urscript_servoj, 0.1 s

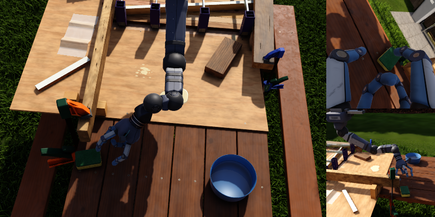R joints -3 54 56 75 -51 76, 621 -191 86, 45 -59 -67, -86 -48 -16, 92, tips 0 -55 146, 51 0 147, 0 53 146, 21 0 94. Torso joints 220. Base. Camera 1250 32 1381, -54 -3 -84, -9 100 2
servoj([-0.0549, 0.9372, 0.9791, 1.3081, -0.8836, 1.3247])
rq_move(99)
set_thumb([0.000, -0.055, 0.146])
set_index([0.051, 0.000, 0.147])
set_middle([0.000, 0.053, 0.146])
set_ring([0.021, 0.000, 0.094])
set_torso([0.220])
set_base([0.000, 0.000, 0.0000])

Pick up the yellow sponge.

servoj([-0.0452, 0.9382, 0.9495, 1.2839, -0.8775, 1.3544])
set_ring([0.021, 0.000, 0.095])
